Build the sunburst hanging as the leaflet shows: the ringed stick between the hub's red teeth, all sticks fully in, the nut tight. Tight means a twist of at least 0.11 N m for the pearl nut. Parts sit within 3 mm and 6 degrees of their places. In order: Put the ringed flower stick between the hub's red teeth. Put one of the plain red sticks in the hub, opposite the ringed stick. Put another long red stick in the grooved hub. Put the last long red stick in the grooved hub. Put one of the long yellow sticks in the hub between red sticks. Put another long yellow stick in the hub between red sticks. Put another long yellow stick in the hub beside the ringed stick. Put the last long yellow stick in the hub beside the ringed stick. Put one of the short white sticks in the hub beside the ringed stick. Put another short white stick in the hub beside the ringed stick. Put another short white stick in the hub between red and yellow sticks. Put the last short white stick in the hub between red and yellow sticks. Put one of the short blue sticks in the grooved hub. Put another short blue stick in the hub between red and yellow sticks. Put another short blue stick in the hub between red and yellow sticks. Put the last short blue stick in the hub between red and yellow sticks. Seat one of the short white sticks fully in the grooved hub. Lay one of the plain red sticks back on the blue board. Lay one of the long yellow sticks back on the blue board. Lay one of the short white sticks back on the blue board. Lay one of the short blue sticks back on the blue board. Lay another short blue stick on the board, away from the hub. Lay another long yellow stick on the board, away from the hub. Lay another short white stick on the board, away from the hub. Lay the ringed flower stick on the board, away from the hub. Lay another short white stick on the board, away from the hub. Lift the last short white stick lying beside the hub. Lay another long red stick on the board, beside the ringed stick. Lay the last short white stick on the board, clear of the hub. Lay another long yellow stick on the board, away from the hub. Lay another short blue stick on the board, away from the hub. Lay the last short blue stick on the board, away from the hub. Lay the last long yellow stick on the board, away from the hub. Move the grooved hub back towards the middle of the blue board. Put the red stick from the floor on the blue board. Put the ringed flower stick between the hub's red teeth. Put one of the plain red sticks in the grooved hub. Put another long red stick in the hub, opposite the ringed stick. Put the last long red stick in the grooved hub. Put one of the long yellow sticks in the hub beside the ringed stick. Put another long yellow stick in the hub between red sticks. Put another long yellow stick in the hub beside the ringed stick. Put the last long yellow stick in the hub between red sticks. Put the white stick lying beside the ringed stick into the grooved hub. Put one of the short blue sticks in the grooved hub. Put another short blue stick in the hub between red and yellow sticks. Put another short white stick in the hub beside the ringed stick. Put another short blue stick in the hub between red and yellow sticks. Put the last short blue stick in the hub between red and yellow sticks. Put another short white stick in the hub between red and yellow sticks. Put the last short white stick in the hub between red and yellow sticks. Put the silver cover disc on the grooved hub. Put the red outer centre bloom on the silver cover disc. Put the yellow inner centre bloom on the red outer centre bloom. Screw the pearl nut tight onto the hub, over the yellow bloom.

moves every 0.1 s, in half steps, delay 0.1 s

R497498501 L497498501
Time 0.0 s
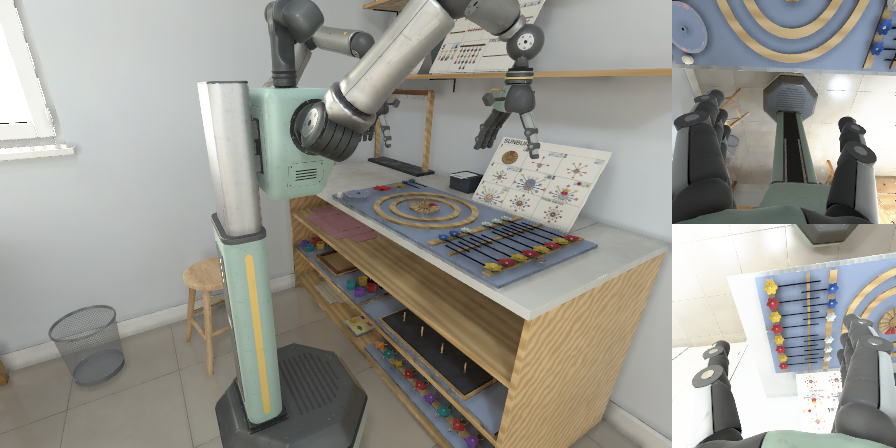C522 R608541471500600500455500590126t500425645i523574647m500574647r477574647e551465422 L535549559500600500545500411126t500576645i523426647m500426647r477426647e475464605

Ri500503499r500503499
Ri500511495r500511495
Ri500517491r500517491
Ri500519489r500519489
Ri500514491r500514491
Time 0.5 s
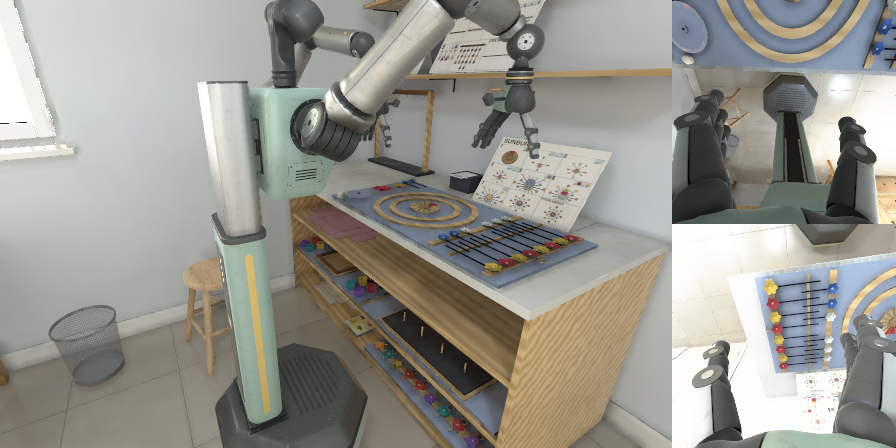C522 R608541471500600500455500590126t500425645i523588640m500574647r477588640e551465422 L535549559500600500545500411126t500576645i523426647m500426647r477426647e475464605

Ri500512491r500512491
Ri500509493r500509493
hold
Ri500504497r500504497
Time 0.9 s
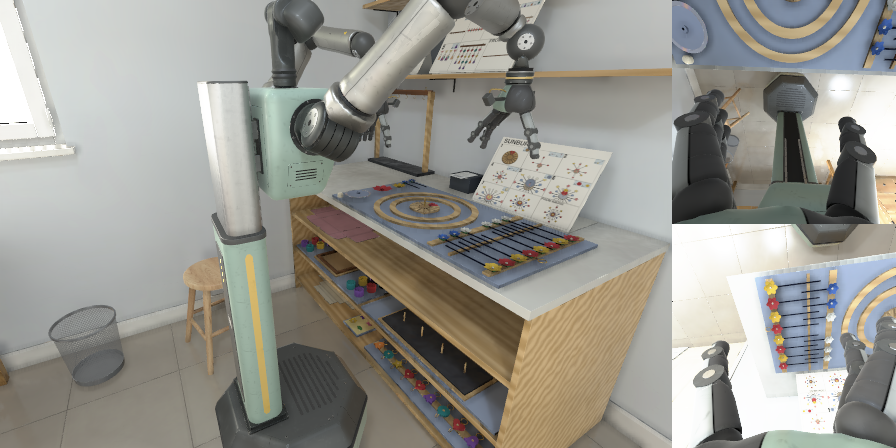C522 R608541471500600500455501590126t500424645i523601630m500574647r477601630e551465422 L535549559500600500545500411126t500576645i523426647m500426647r477426647e475464605

Rt500504500m500496500 L494500506
R497496501t500507500m500493500 L490500515
R497494501t500510500m500490500 L482500533
Rt500511500m500490500e495492508 L473498554
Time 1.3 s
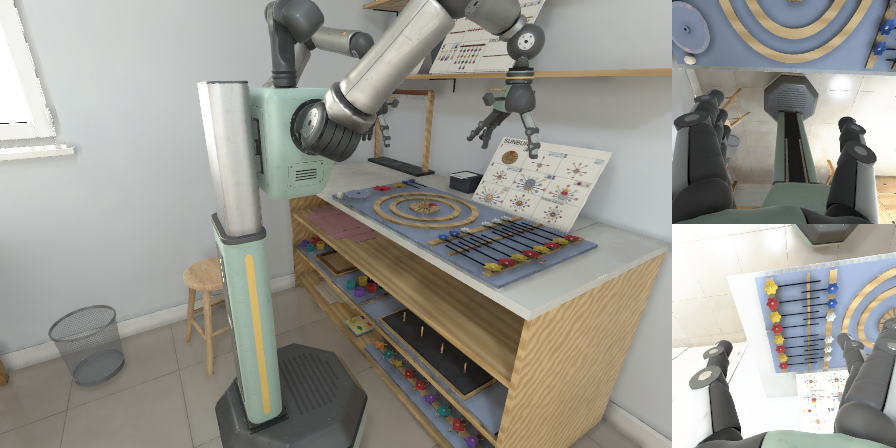C522 R608541471500600500455500590118t500431645i523603629m500567647r477603629e551465422 L534550562500600500545500411126t500576645i523426647m500426647r477426647e473465607

R494494501t500510500m500490500 L465498575
R494492501t500508500m500489500e494490510 L455500595
Rt500506499m500489499e494492510 L450500606
R497494501t500506499m500489499 L449498607
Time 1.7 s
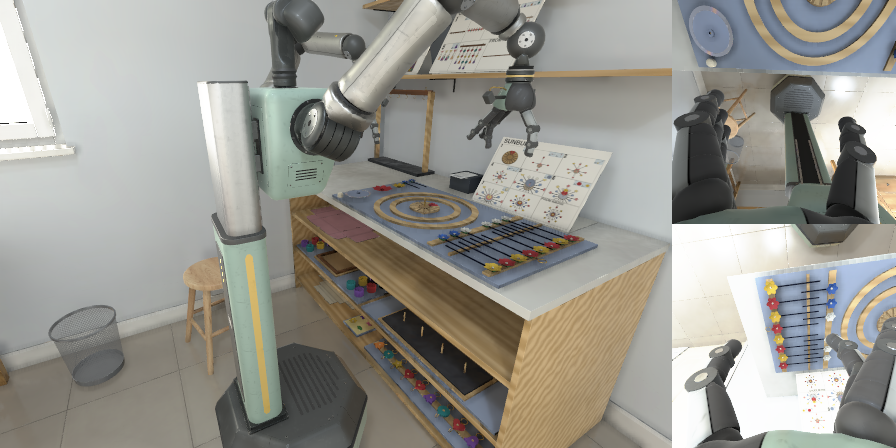C522 R608540471500600500456501590095t500441646i523603629m500554647r477603629e549463423 L525550582501600500545499411126t500576645i523426647m500426647r477426647e458469617

Rt500506500m500490500 L449498607e429528534
R498496499t500507500m500489500 L451498604e434526527
R498496499t500508500m500489500 L456500593e443520519
R498494499t500509500m500488500 L464500577e455506505
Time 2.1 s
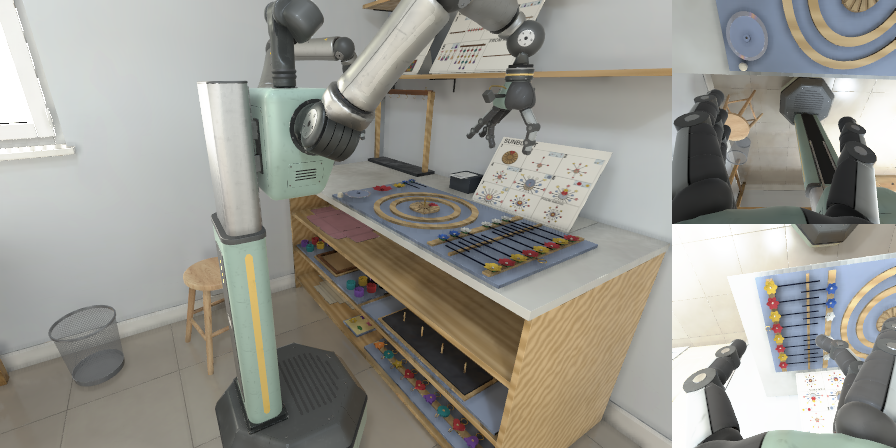C522 R608539471500600500456501590076t500447645i523603629m500541646r477603629e549462423 L515550604501600499545499411126t500576645i523426647m500426647r477426647e443476624

Rt500509499m500488500 L472498556e469498497
R498496496t500509500m500488500 L482496536e482496496
Rt500509500m500488500 L491498518e493496496
Rt500509500m500490500
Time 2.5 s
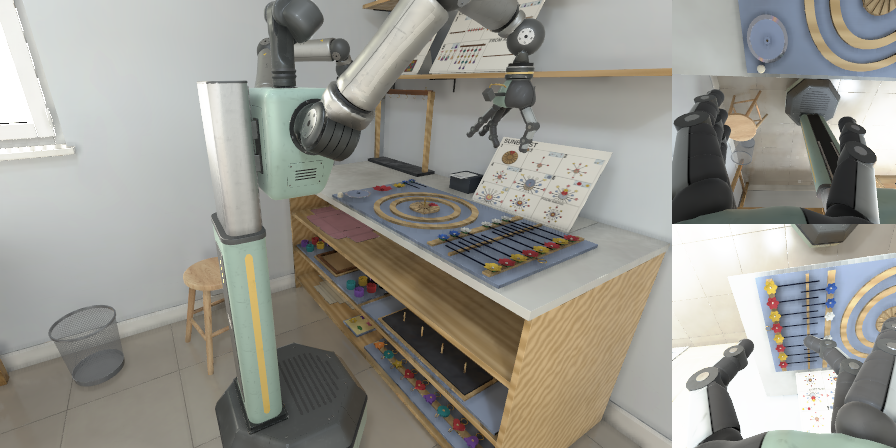C522 R608539471500600500456501590050t500458645i523603629m500526647r477603629e548462424 L511550614501600500545500411126t500576645i523426647m500426647r477426647e437476624

Rt500510500m500495500 L498498499
R498498499t500511500m500497500
Rt500512500
Rt500512500
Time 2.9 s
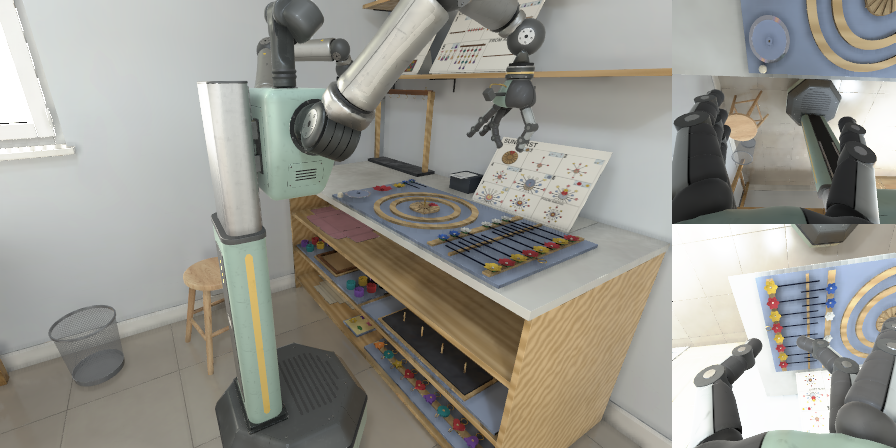C522 R608539471500600500456501590036t500468645i523603629m500522646r477603629e548462424 L511550614500600500545500411126t500576645i523426647m500426647r477426647e437476623

Rt500504499i500499501m500493498r500499501
R497498498t500512496i500497503m500480492r500497503 L498498496
Rt500502500i500499500m500501500r500499500
R497498498t500503500m500500501
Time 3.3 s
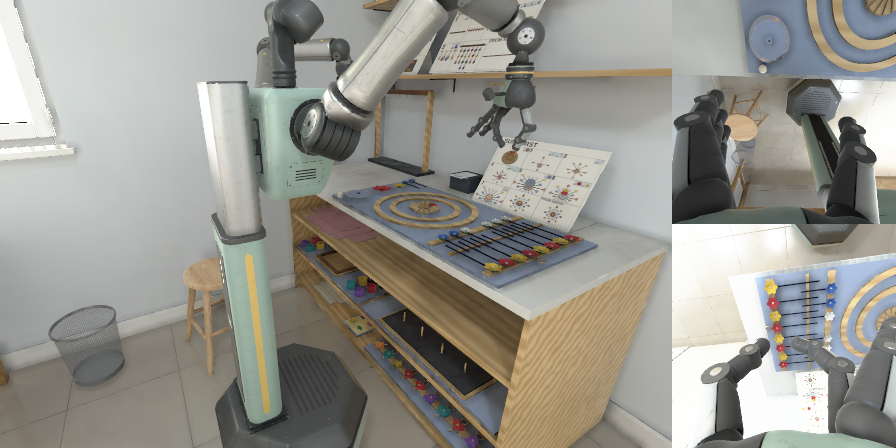C522 R608539471500600500456501590015t500478643i523601631m500510642r477601631e548462424 L511550613500600500545500411126t500576645i523426647m500426647r477426647e437476623

Ri500502498m500511504r500502498
Rt500500501
L498496499
R498492499e502494504 L498492499e503492499
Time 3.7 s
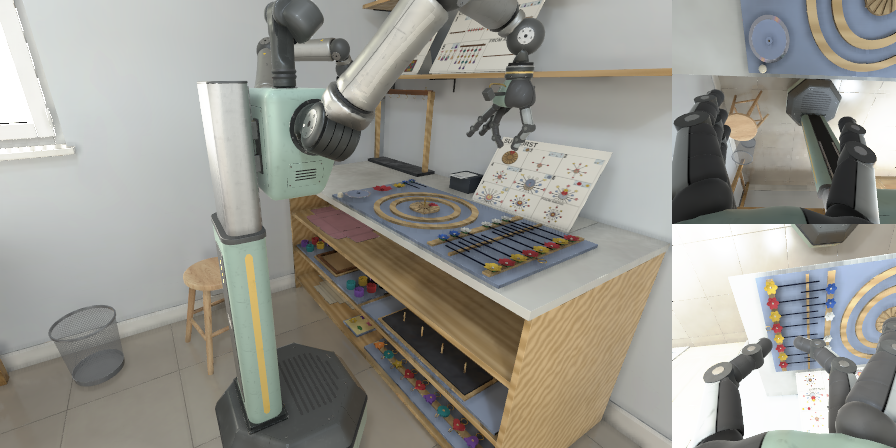C522 R608538471500600500456501590025t500477645i523603629m500520646r477603629e548462424 L511549613500600500545500411126t500576645i523426647m500426647r477426647e437475623

R498482499e502484504 L498482499e503482499
R497470498e503472502 L497472498e502472501
R497462498e503464502 L497462498e502462501
R498454499e501458506 L498452499e503456499
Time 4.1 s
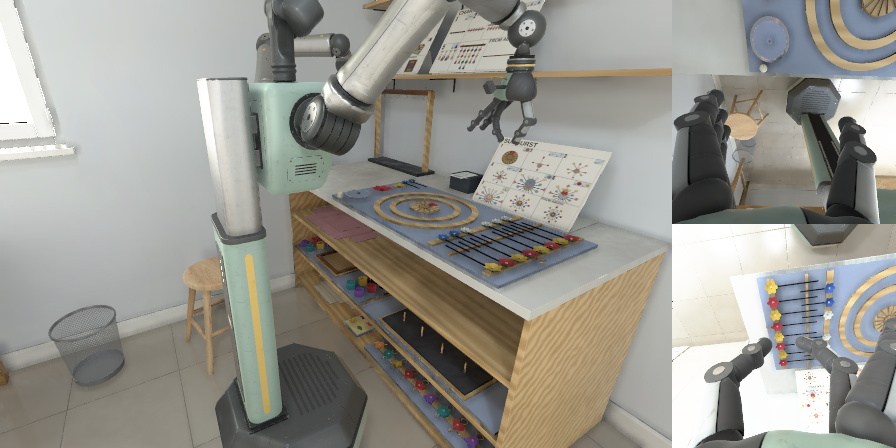C522 R608533471500600500456501590026t500477645i523603629m500521646r477603629e548456423 L511544613500600500545500411126t500576645i523426647m500426647r477426647e437470623

R498446499e498454511 L498444499e503452495
R498450499e499456509 L498450499e502456497
R497458498e502460504 L498458499e503460499
R498460499e502460504 L498460499e504460500
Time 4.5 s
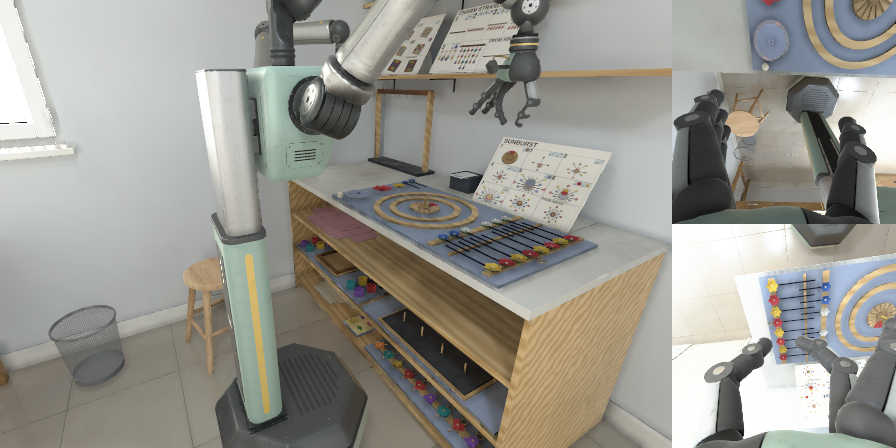C522 R608521471501600500456501590026t500477645i523603629m500521646r477603629e548447424 L511532613501600500545500411126t500576645i523426647m500426647r477426647e437460623

R498460499e505460503 L498462499e504460500
R498458499e503460502 L498460499e504458500
R497458498e502460504 L497456498e503458499
R497458498e502460504 L497458498e503460499
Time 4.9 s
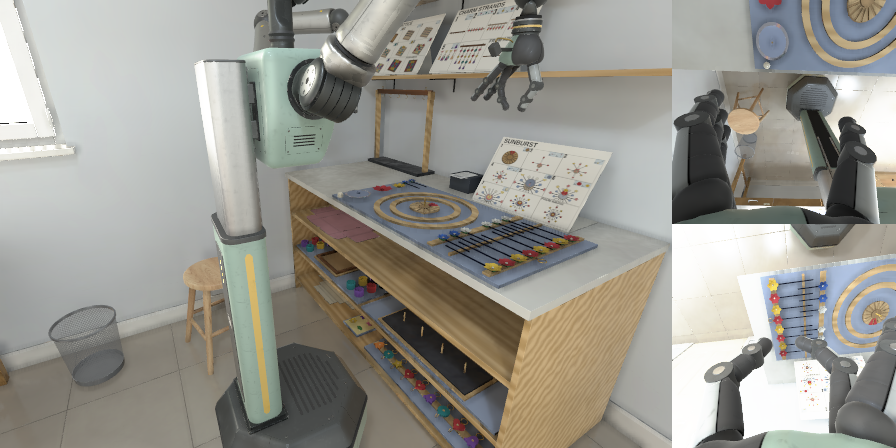C522 R608512471500600500456501590026t500477645i523603629m500521646r477603629e548438424 L510523613500600500545500411126t500576645i523426647m500426647r477426647e437451623

R497458498e502460504 L497458498e504460500
R498458499e504460505 L498458499e504458500
R498458499e504460505 L499456497e504456500
R499458497e502460504 L499458497e504458500
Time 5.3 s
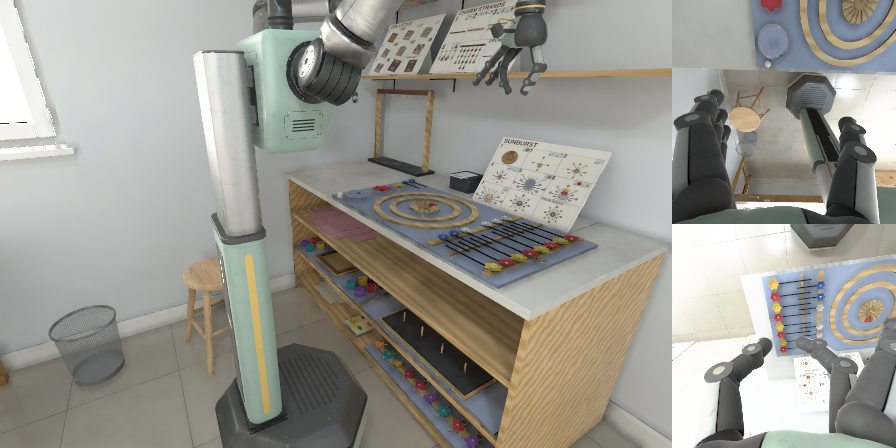C522 R608504471500600500456501590026t500477645i523603629m500521646r477603629e548429424 L511515613500600500545500411126t500576645i523426647m500426647r477426647e437442623

R499460497e502460504 L498460499e503458499
R497460498e502460504 L498460499e503460499
R497460498e502462504 L497460498e503460499
R498460499e504462505 L497460498e503462499
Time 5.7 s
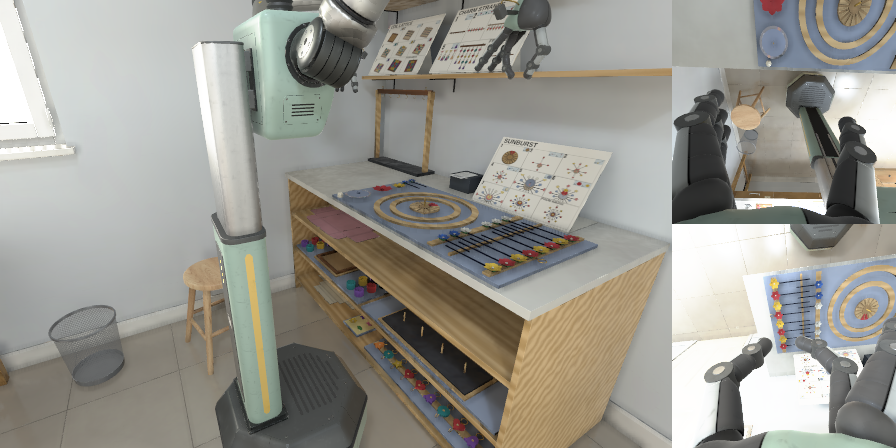C522 R608495471500600500456501590026t500477645i523603629m500521646r477603629e548420424 L511506613500600500545500411126t500576645i523426647m500426647r477426647e437433623

R498460499e504462505 L498460499e504460500
R497464498e505462503 L498464499e503462502
R497472498e508466498 L498472499e504466505
R498484499e507480500 L497484498e503478502
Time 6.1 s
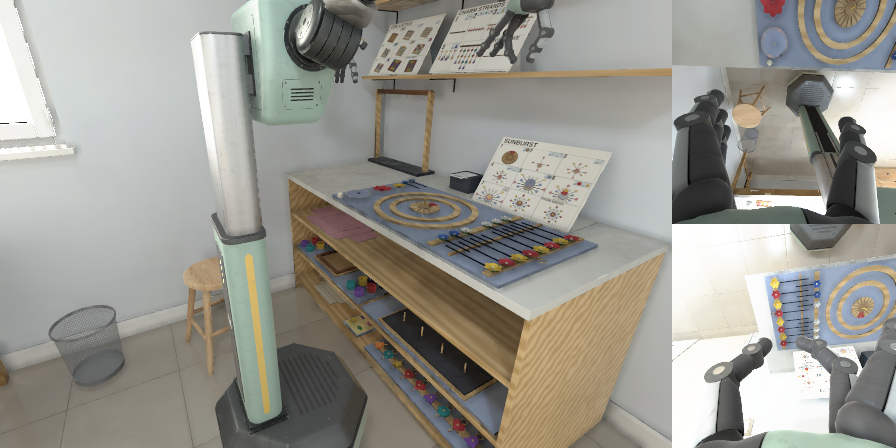C522 R608488471500600500456501590026t500477645i523603629m500521646r477603629e548412424 L511499614500600500545500411126t500576645i523426647m500426647r477426647e437425623

R498494499
hold
L498496499
hold
hold
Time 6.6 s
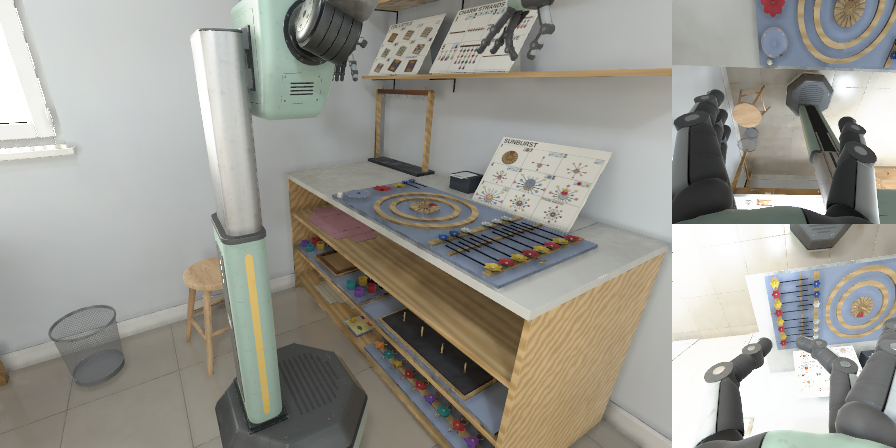C522 R608488471500600500456501590026t500477645i523603629m500521646r477603629e548411423 L511498614500600500545500411126t500576645i523426647m500426647r477426647e437424623

B500500502
B502501511
B504502524
B507504538
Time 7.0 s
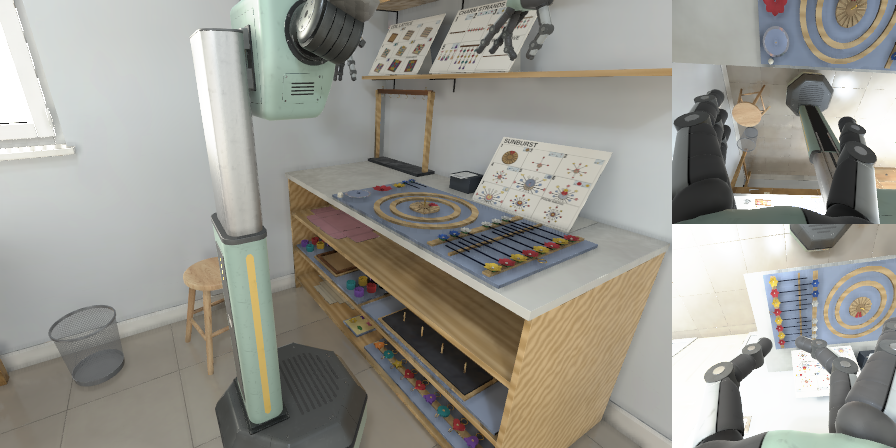C522 R609487479500600500451500587026t500477645i523603629m500521646r477603629e551411428 L505498616500600501549500413126t500576645i523426647m500426647r477426647e433424623

B509505550
B511506560
B511507568
B512507572
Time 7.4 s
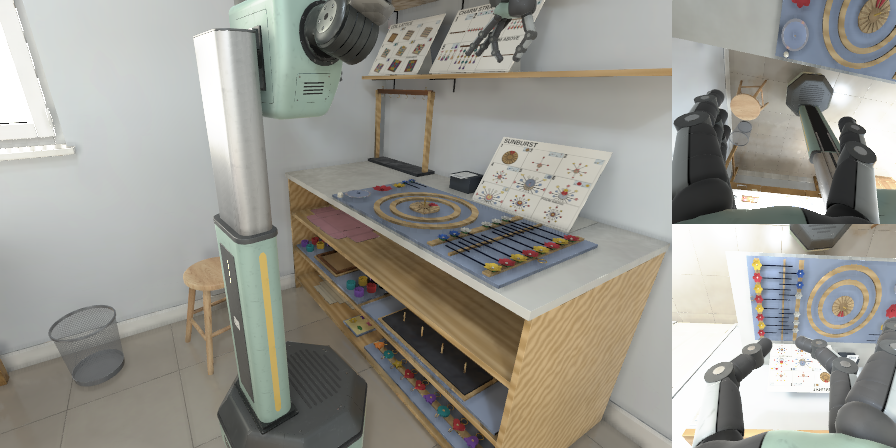C522 R613488509500600500438500578026t500477645i523603629m500521646r477603629e564411450 L488498628500600500563500422126t500576645i523426647m500426647r477426647e413424622

B512507573
B512507571
B511507566
B510506559
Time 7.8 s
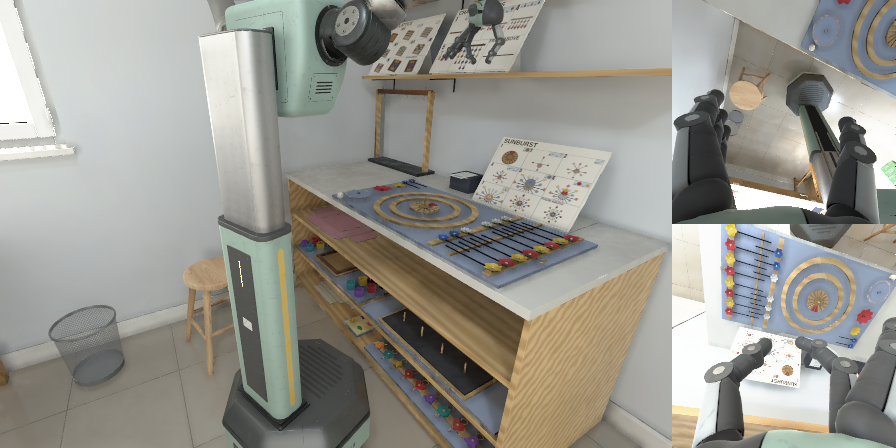C522 R608487547501600500422501563026t500477645i523603629m500521646r477603629e574411479 L461498637500600500578500437126t500576645i523426647m500426647r477426647e389424615

B508505549
B506503536
B504502522
hold
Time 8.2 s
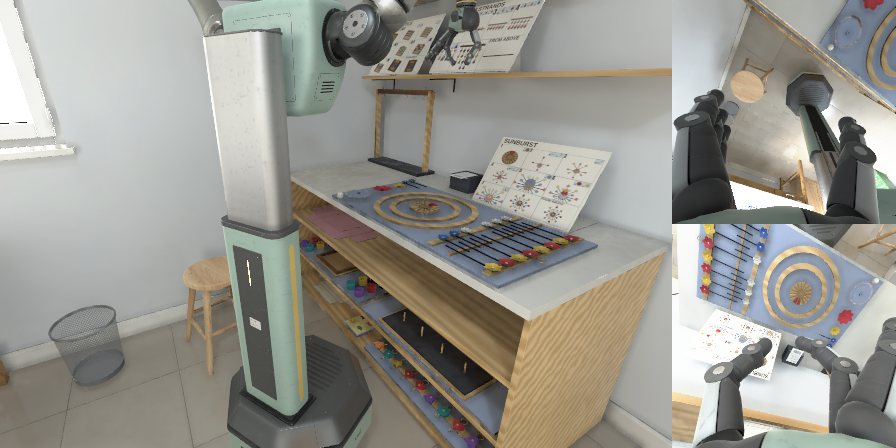C522 R602487568501600500415501553026t500477645i523603629m500521646r477603629e576411496 L445499639500600500585500447126t500576645i523426647m500426647r477426647e377424609

hold
hold
hold
hold
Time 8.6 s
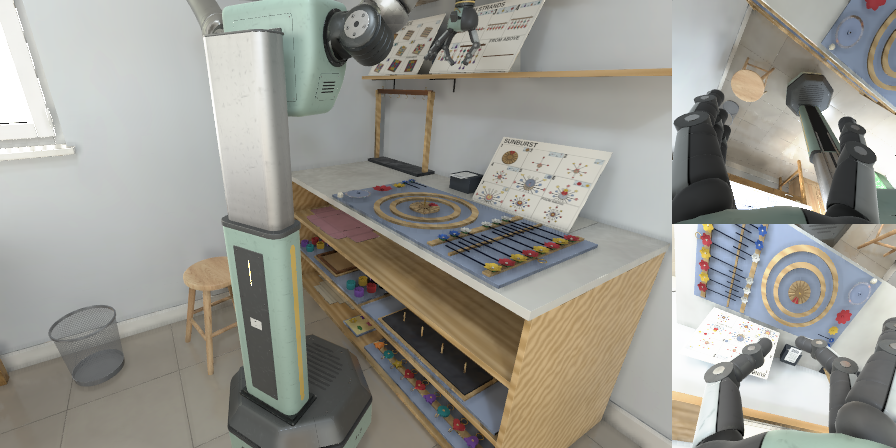C522 R603487567501600500416500554026t500477645i523603629m500521646r477603629e576411496 L446498639500600501585500447126t500576645i523426647m500426647r477426647e378424609

hold
hold
hold
hold
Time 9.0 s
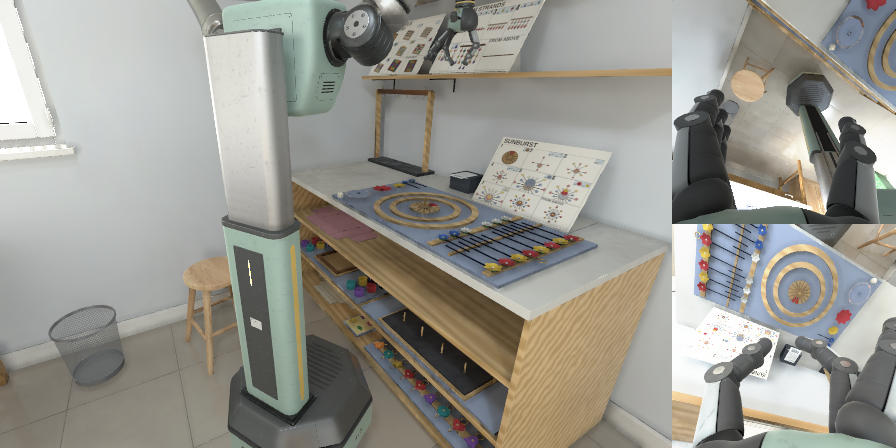C522 R602487568501600500416501554026t500477645i523603629m500521646r477603629e576411496 L446498639500600500585500447126t500576645i523426647m500426647r477426647e378424609

hold
R501500497
R503502496
R506504495503502501500
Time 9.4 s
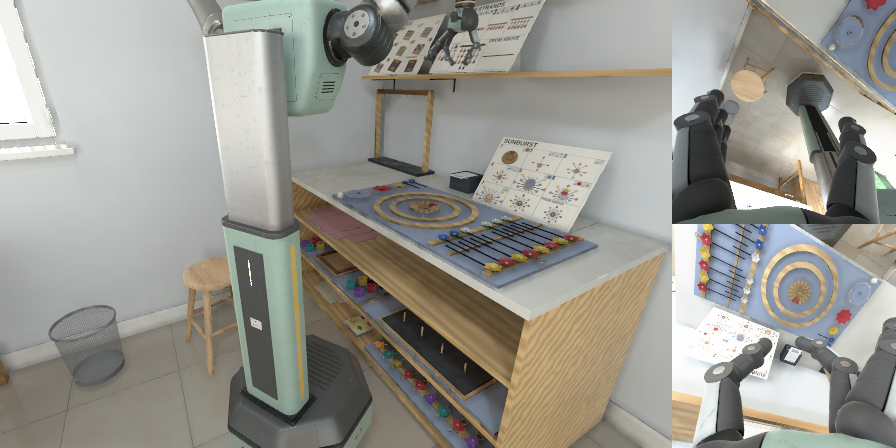C522 R603488568501600500416501554026t500477645i523603629m500521646r477603629e577411496 L446498639500600500585500447126t500576645i523426647m500426647r477426647e378424609

R511506490503504501500
R515508486504506500500
R517510485504506500500
R521512483504506500500
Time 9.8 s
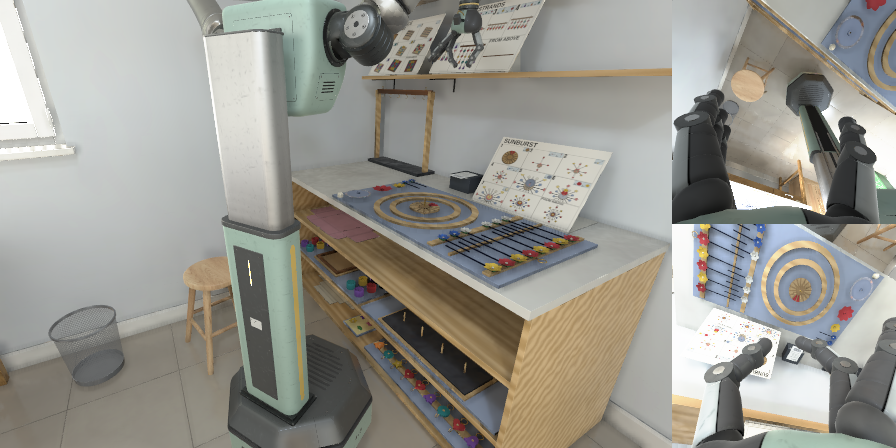C522 R607490565500600503418498557026t500477645i523603629m500521646r477603629e579413492 L446498639500600500585500447126t500576645i523426647m500426647r477426647e378424609

R523516484507508501500
R527520482507510501500
R528524479507510501500
R529528477510512502500
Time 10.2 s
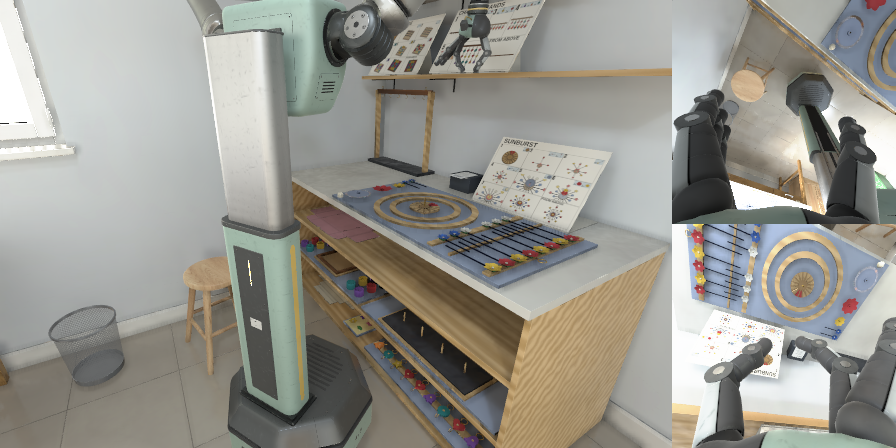C522 R613495562500600509422494563026t500477645i523603629m500521646r477603629e583418486 L446498639500600500585500447126t500576645i523426647m500426647r477426647e378424609

R530532476511514504500e531542464
R532536475510514502500e531546464
R529542474510514502500
R528546475511516504500
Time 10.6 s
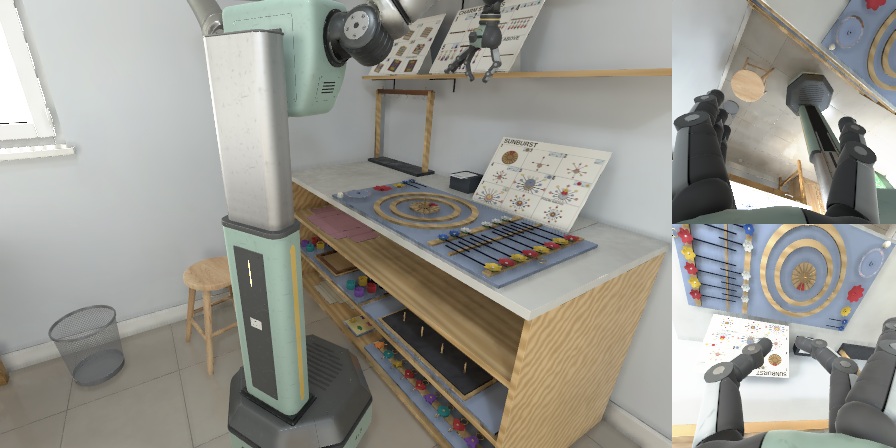C522 R620504557498599517430487570026t500477645i523603629m500521646r477603629e590427477 L446498639500600500585500447126t500576645i523426647m500426647r477426647e378424609

R526550476512518505500
R524552477513518504500
R521558476513518504500
R516562478513520504500e522574455
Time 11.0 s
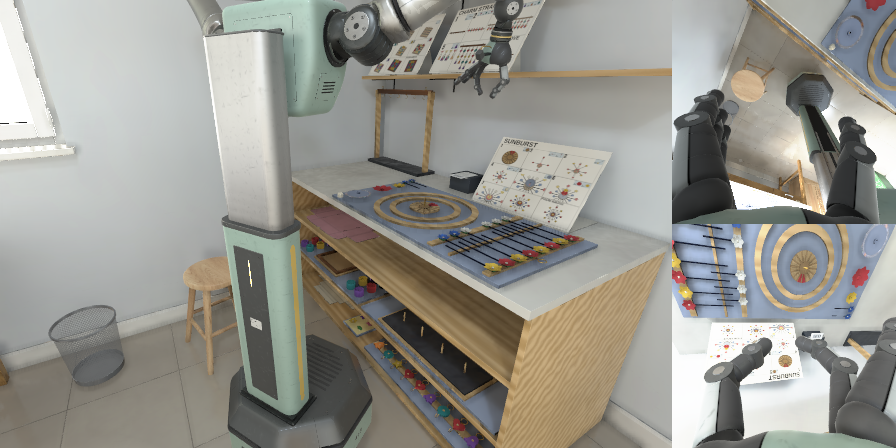C522 R625517552497596526441477577026t500477645i523603629m500521646r477603629e595440467 L446498639500600500585500447126t500576645i523426647m500426647r477426647e378424609

R511568481514520506500e520580459
R508572485514522506500e513582460
R504574489513522507500e510586462 L497500499
R495574494513522509500e505590462
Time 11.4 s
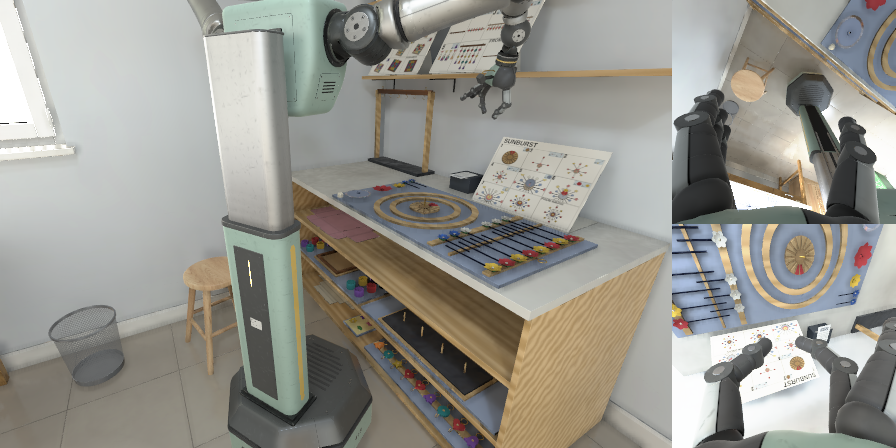C522 R627531550497593535454467582026t500477645i523603629m500521646r477603629e598459457 L446498639500600500585500447126t500576645i523426647m500426647r477426647e378424609

R490574498515522508500
R491570505517522507500
R496560513521518501500
R503552519522516495500
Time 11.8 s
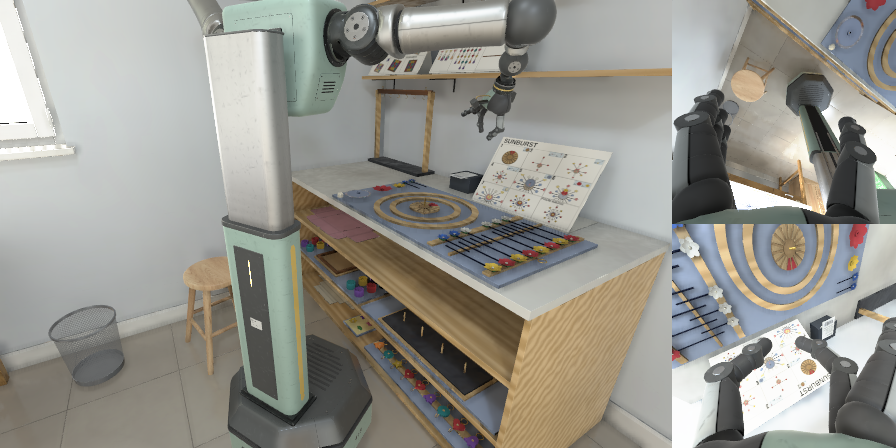C522 R626546552499588548469454583026t500477645i523603629m500521646r477603629e597481450 L446498639500600500585500447126t500576645i523426647m500426647r477426647e378424609

R510542524522514491500e478598484
R513536525521516489500e472598489
R514534522520518490500e468598494
R513534521518518491500e462600499
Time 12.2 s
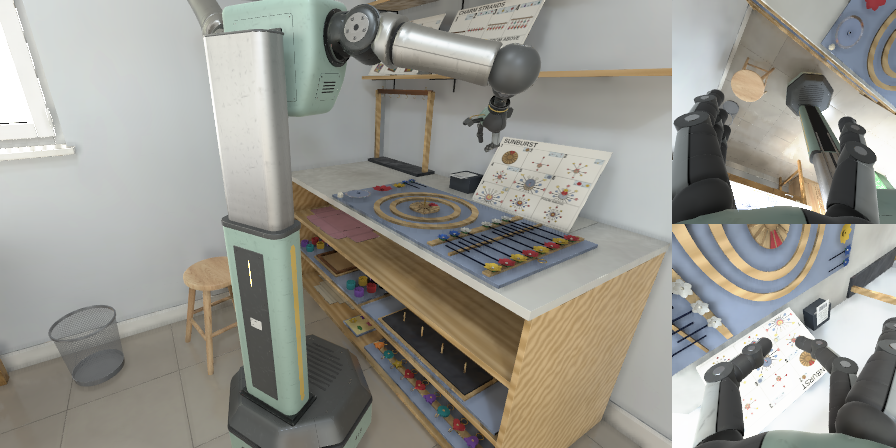C522 R630555558511579561475443578026t500477645i523603629m500521646r477603629e590503447 L446498639500600500585500447126t500576645i523426647m500426647r477426647e378424609

R512536519517520489500e454604506
R507536514513524491500e449600510
R504538512512524494500e443598515
R500538509510524497500e439592522
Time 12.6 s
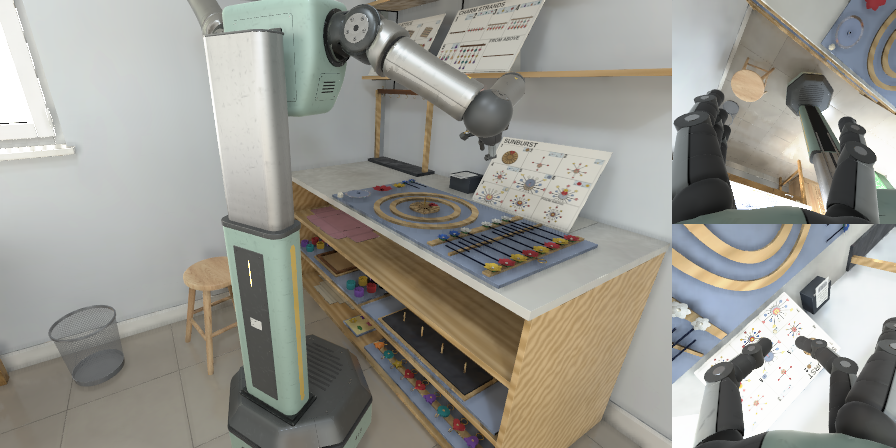C522 R632565562527570566486435575026t500477645i523603629m500521646r477603629e579525449 L446498639500600500585500447126t500576645i523426647m500426647r477426647e378424609

R496540506506526499500e436588528
R491542505504526500500e433582532
R490546498502526499500e429578536
R497548486495528498500e426572540
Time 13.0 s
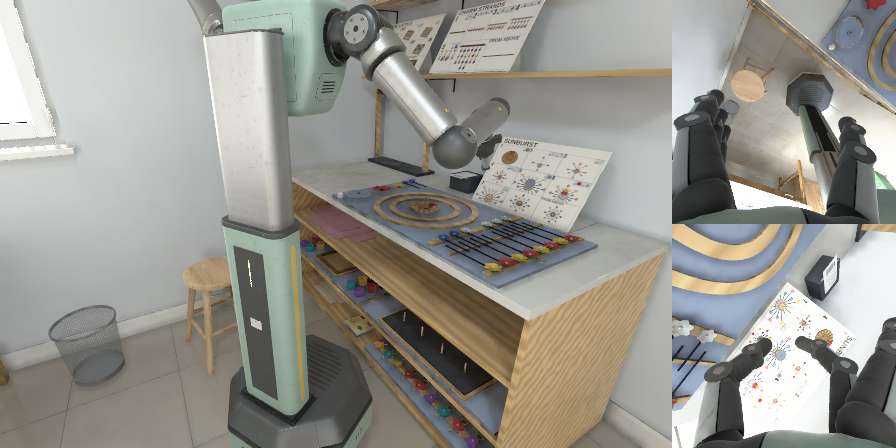C522 R632573563538569562499433574026t500477645i523603629m500521646r477603629e565543456 L446498639500600500585500447126t500576645i523426647m500426647r477426647e378424609

R504552464486530498500e425564542
R510558436475530499500e426554540
R513564406463530498500e432542534
R514554385453528501500e452524520
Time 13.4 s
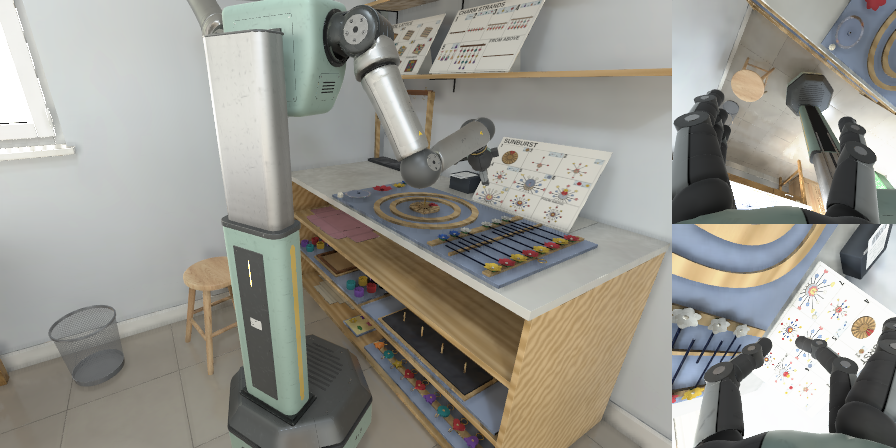C522 R634586550550577540516447583026t500477645i523603629m500521646r477603629e549555464 L446498639500600500585500447126t500576645i523426647m500426647r477426647e378424609

R514538372449526501500e474510506
R520516367447526502500e494500496
R525498367450526503500e507498496
R527484376454526506500e515496504
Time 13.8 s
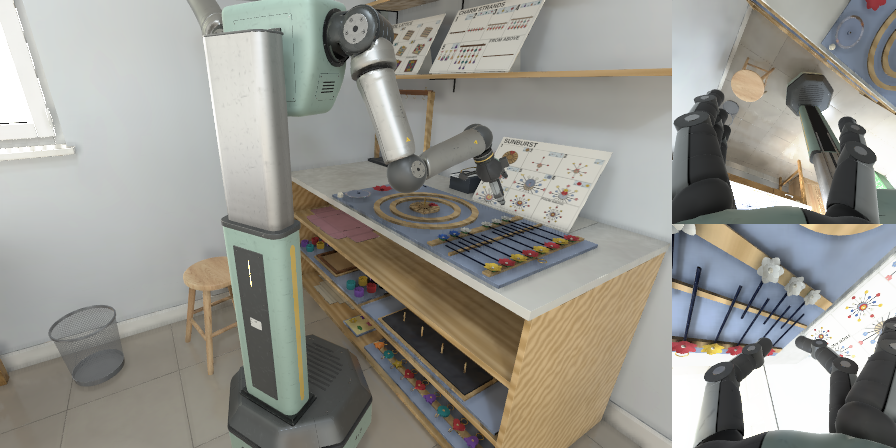C522 R638592521552586499534480592026t500477645i523603629m500521646r477603629e545556464 L446498639500600500585500447126t500576645i523426647m500426647r477426647e378424609

R524484392462526513500e515502521
R513488415472524521500e514506536
R501498439486522525500e508508543
R490506458501524529500e503510550
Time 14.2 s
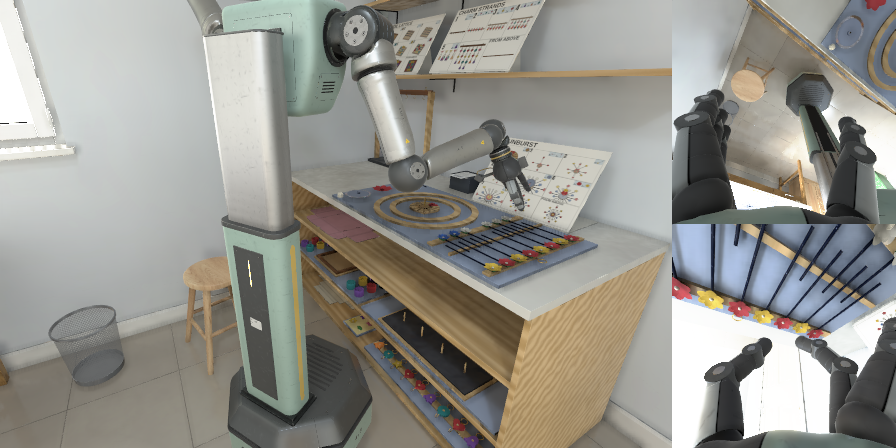C522 R641590502536589474550505586026t500477645i523603629m500521646r477603629e546558472 L446498639500600500585500447126t500576645i523426647m500426647r477426647e378424609

R481510471514526527500e495512556
R476514483522528520500e487514558
R477516489527530513500e481512552
R480514492526528507500
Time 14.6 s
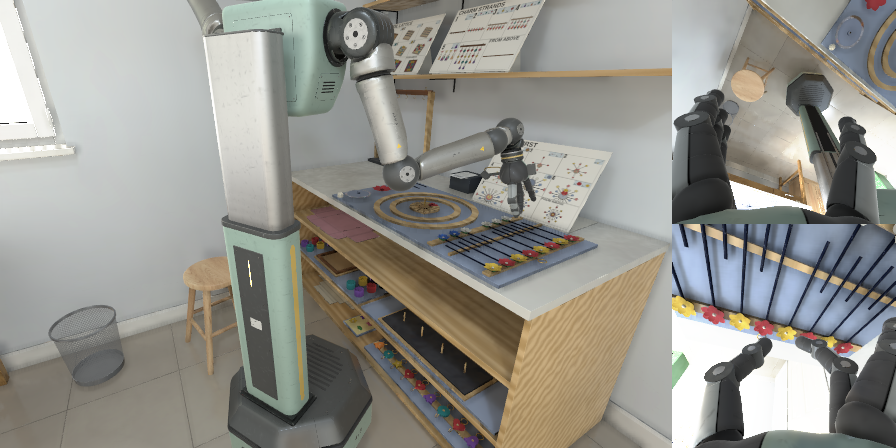C522 R636594498516597483566502575026t500477645i523603629m500521646r477603629e543561485 L446498639500600500585500447126t500576645i523426647m500426647r477426647e378424609

R482514491524528503500
R482514491519526502500
R483514493516522501500
R483512493514520502500
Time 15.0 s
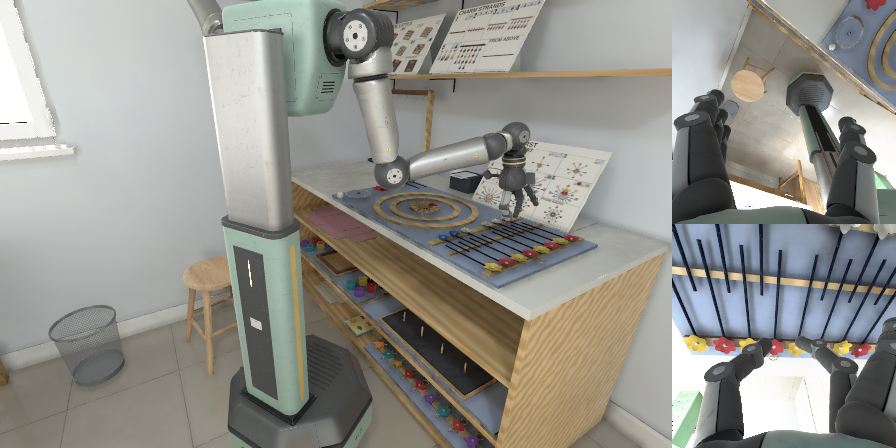C522 R632598497511599498580492559026t500477645i523603629m500521646r477603629e538562493 L446498639500600500585500447126t500576645i523426647m500426647r477426647e378424609

R483512493513518503500
R486510494510514502500
R488508495507510501500
R491504496507508501500
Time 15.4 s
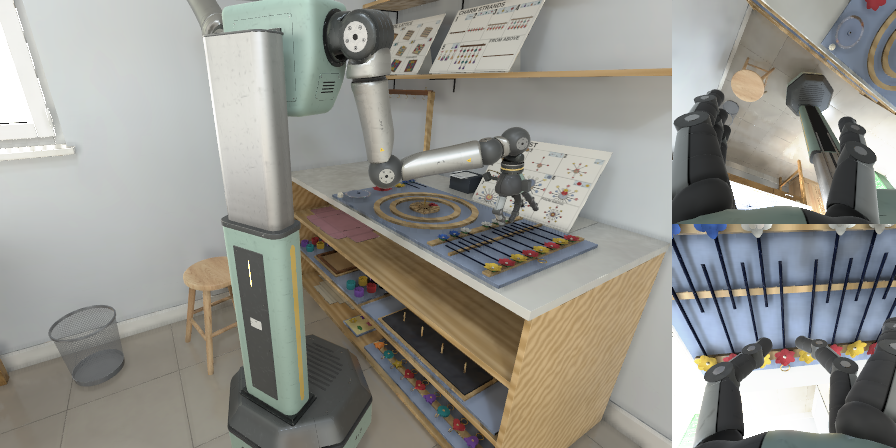C522 R629600496510599504586489551026t500477645i523603629m500521646r477603629e535562497 L446498639500600500585500447126t500576645i523426647m500426647r477426647e378424609

R494504496504506500500
hold
hold
R499498498
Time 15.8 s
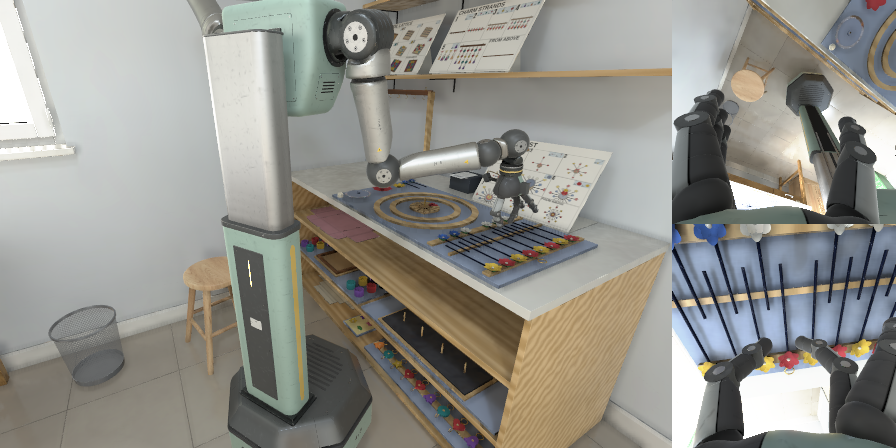C522 R628600496510599505587488548026t500477645i523603629m500521646r477603629e534563498 L446498639500600500585500447126t500576645i523426647m500426647r477426647e378424609

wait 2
R500500500t500504500m500497500
R501502502501500502500t500503499m500496499
R503514505t500512496i500496504m500482494r500496504
R505530506t500502500i500500501m500499500r500500501
R504546504t500504499m500496499
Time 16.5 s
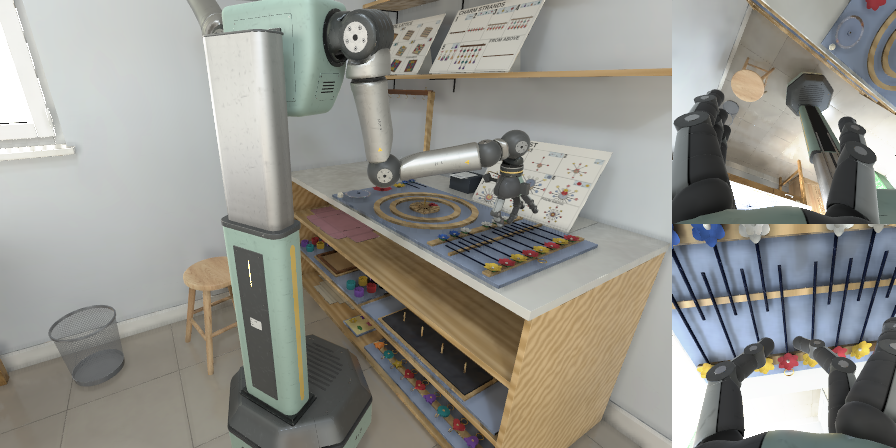C522 R629603497509599506587489548011t500483643i523602630m500512644r477602630e535562498 L446498639500600500585500447126t500576645i523426647m500426647r477426647e378424609

R504550504t500510497i500498502m500488495r500498502
R502542504t500499501i500501499m500501501r500501499
R501530502m500506503
R500516500
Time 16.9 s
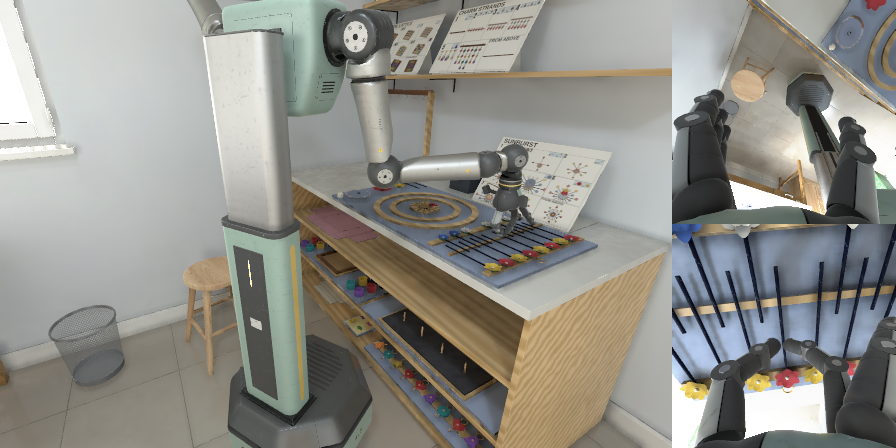C522 R630613498509599506587489548007t500486643i523601631m500510644r477601631e534563496 L446498639500600500585500447126t500576645i523426647m500426647r477426647e378424609

Ri500502498r500502498
Rt500498501
hold
R499500498t500501500m500498500
R500512500500498500500t500505500m500495500
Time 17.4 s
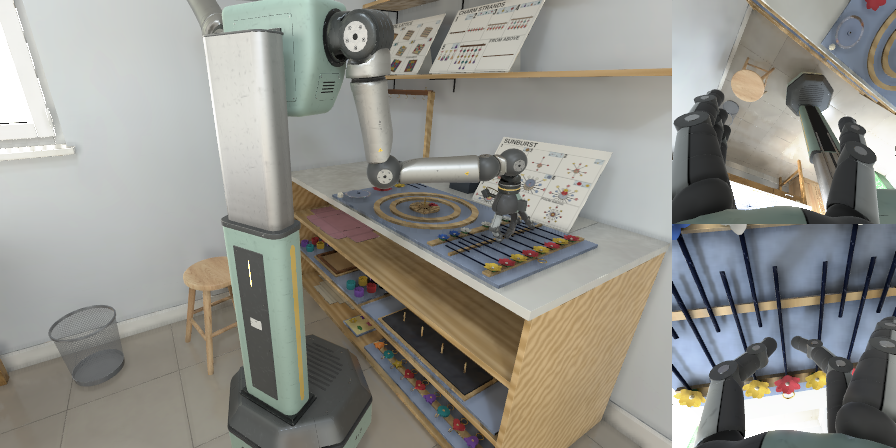C522 R630614498509599506587489548016t500482645i523600631m500516647r477600631e534563496 L446498639500600500585500447126t500576645i523426647m500426647r477426647e378424609

R500522500
R499524498t500505500m500495500
R499520498t500505500m500495500
Rt500505500m500495500
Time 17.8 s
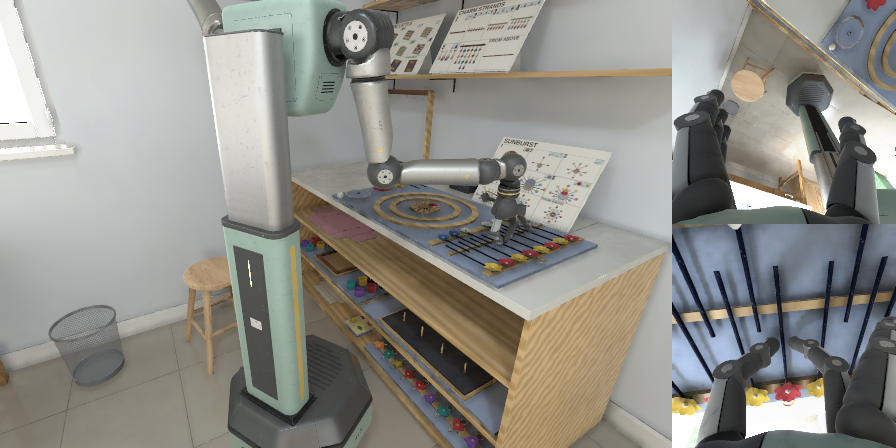C522 R630619498509599506587489549006t500487645i523600631m500511647r477600631e534563495 L446498639500600500585500447126t500576645i523426647m500426647r477426647e378424609

R499502498t500505500m500495500
Rt500501500m500498499
Rt500503498i500501499m500493496r500501499
Rt500505497i500497502m500489494r500497502
